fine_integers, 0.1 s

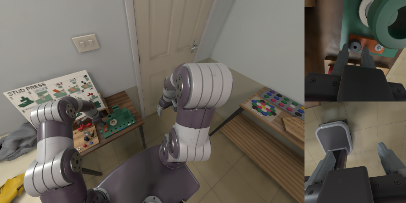R 276 -308 195, 0 0 -100, 0 -100 0, 94. L 515 104 32, 0 0 -100, -100 0 0, 29. Base. Camera 8 -39 735, 54 -33 -77, -52 -86 0
27646,-30805,19514,-31409,2,38,9400,51501,10397,3206,22248,-22145,36,2858,0,0,0

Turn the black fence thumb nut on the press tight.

27625,-30840,19510,-31409,-1,10,9400,51341,8095,3267,22259,-22181,13,2838,5,2,0
